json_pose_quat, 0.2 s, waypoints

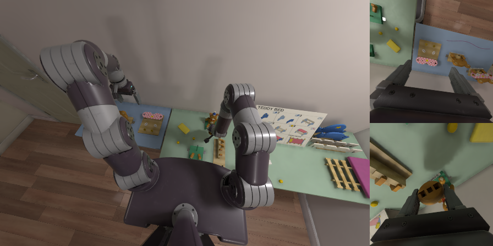R 443 -137 107, 47 1 -88, 42 88 23, 58. L 419 375 383, 0 0 -100, 0 100 0, 94. Base. Camera 10 10 912, 50 7 -86, 14 -99 0
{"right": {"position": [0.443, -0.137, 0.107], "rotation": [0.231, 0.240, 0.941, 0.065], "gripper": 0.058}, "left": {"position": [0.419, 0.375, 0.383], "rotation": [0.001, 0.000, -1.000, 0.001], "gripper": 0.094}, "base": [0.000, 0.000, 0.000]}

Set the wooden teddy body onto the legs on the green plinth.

{"right": {"position": [0.442, -0.136, 0.108], "rotation": [0.220, 0.246, 0.941, 0.076], "gripper": 0.049}, "left": {"rotation": [0.000, 0.000, -1.000, 0.000]}}
